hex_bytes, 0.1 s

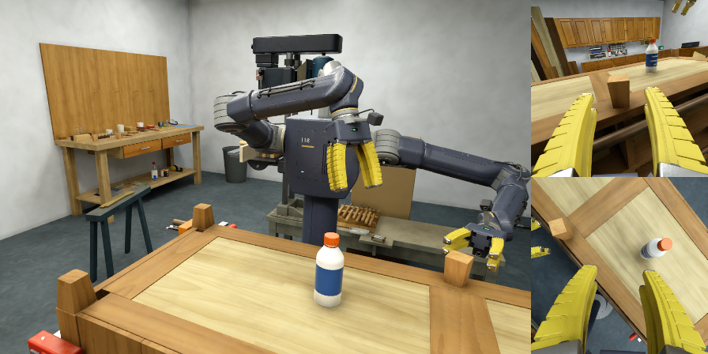R 213 227 740, 14 91 -38, -94 0 -33, 70. L 501 394 740, -73 0 -69, -69 0 73, 78. Camera 1502, 0 27 96, 100 -2 0

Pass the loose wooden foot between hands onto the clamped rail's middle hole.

8008008008008008005D78147FE7B28008008004B6
